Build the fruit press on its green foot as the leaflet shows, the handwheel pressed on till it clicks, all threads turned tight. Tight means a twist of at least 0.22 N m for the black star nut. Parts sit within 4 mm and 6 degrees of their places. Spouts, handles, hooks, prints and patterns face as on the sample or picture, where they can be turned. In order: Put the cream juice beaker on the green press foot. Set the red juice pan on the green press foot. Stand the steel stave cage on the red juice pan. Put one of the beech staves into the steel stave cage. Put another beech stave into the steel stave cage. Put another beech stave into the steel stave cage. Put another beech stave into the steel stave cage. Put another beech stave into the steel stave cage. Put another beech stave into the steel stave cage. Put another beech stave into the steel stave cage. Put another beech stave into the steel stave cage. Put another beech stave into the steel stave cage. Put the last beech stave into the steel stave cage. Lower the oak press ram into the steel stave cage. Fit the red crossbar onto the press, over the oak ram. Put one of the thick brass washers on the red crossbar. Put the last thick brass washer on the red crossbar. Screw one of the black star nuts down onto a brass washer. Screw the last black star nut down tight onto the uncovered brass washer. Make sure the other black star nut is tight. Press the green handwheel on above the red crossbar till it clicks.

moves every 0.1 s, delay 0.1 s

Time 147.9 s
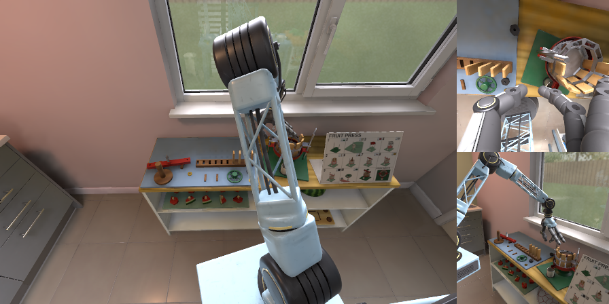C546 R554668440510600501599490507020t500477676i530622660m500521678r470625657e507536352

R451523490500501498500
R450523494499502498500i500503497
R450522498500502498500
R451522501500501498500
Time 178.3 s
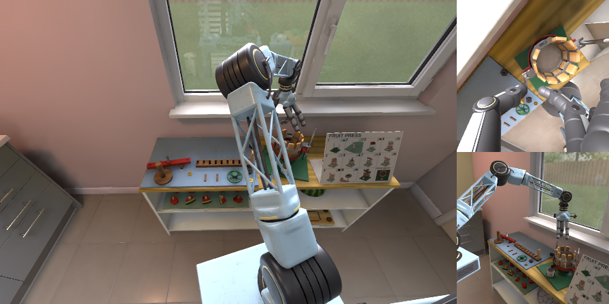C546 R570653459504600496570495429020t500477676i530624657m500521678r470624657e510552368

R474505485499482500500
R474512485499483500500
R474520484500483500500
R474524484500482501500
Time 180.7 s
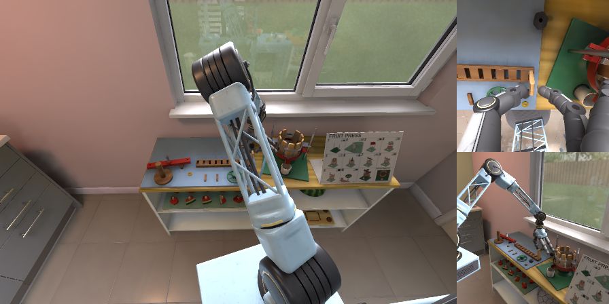C546 R536695439506600500600494501020t500477676i530625657m500521678r470625657e496549360

R500509500
R500504500
hold
hold
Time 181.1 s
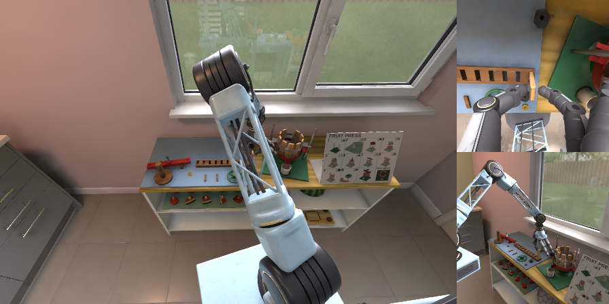C546 R536698439506600500600494501020t500477676i530625657m500521678r470625657e496551362

Rt500503500m500497500
Rt500505500m500496500
Rm500496500
Rt500505500m500496500
Rt500505500m500496500
Rt500505500m500496500
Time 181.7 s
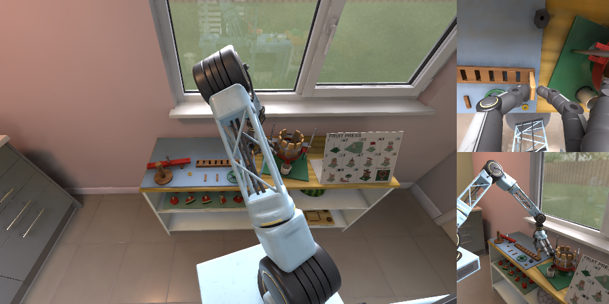C546 R536698439506600500600494501011t500482676i530625657m500517678r470625657e496551362

Rt500505500m500495500
Rt500504498i500498501m500493497r500498502
Rt500508496i500495504m500485493r500493506
Rt500513493i500493506m500478489
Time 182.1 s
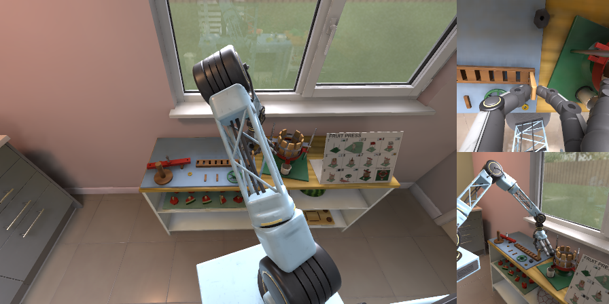C546 R536698439506600500600494501005t500485676i530622659m500514678r470623659e496551362

R500496499i500492506m500480490r500492506
R500488500t500513494i500492506m500479490r500492506
R500480501500501500500i500492506m500479491r500492506
R500475502500502500500i500492505r500492505
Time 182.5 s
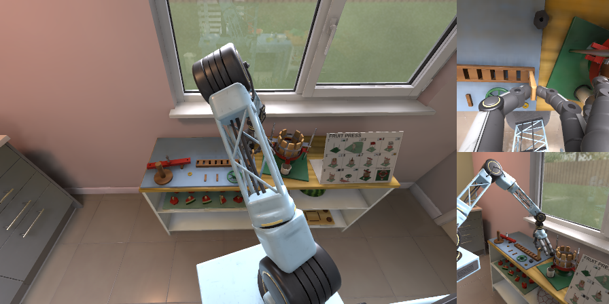C546 R536695439506600500600494501004t500486675i530614665m500513677r470614666e496550361

R500470507500505501500i500492505r500492505
R501466514500511501500i500492505r500492505
R502468518500515500500i500492505r500492505
R503473520500517500500i500492505r500492504
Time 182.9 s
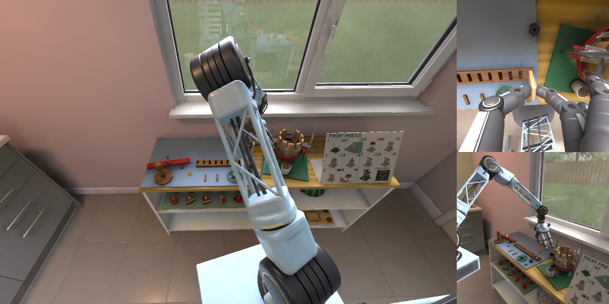C546 R536681443505600500599495489004t500486675i530605671m500513677r470604672e496545357

R505477520500518501500
R507480519500518501500
R508482518500518500500r500496501
R510482518500519500500
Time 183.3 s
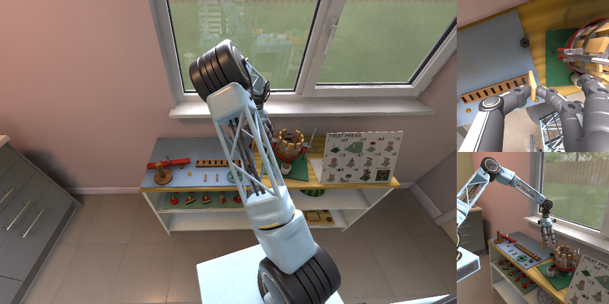C546 R539671451504600499593496463004t500486675i530598675m500513677r470597675e495547358

R512482517500519501500
R515481516500519501500
R516481514500518500500
R517481513501518500500e504509509
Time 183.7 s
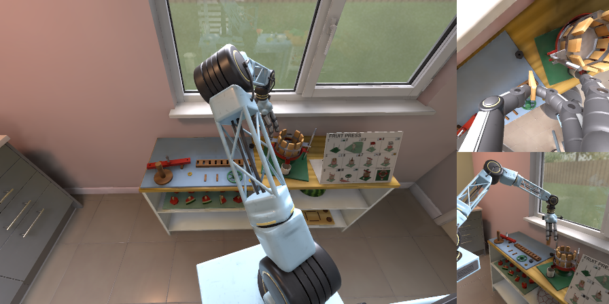C546 R544663458503600498578496438004t500486675i530598676m500513677r470594676e497551362

R519482513501518500500e506508509
R520482511500518500500e510507510
R521485510500517500500e511507510
R520489508500516500500
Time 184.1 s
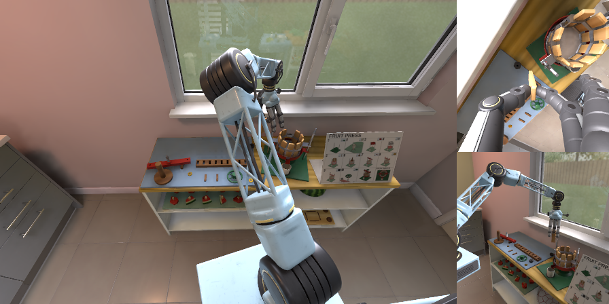C546 R554654464502600497556496417004t500486675i530598676m500513677r470594676e500555367

R522491507500516500500
R525493507500517501500
R529495507500518501500
R531495506500518500500
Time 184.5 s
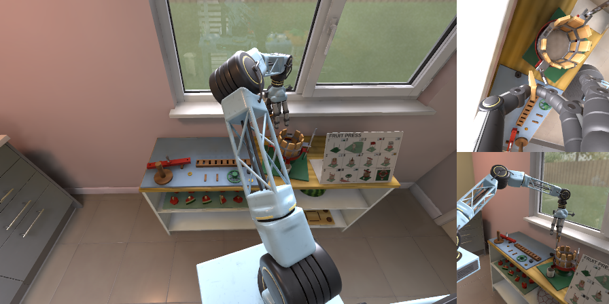C546 R563651467501600496536496407004t500486675i530598676m500513677r470594676e505557370

R533495505500518500500
R535496504499519500500
R536498503499519500500
R536498502500518499500
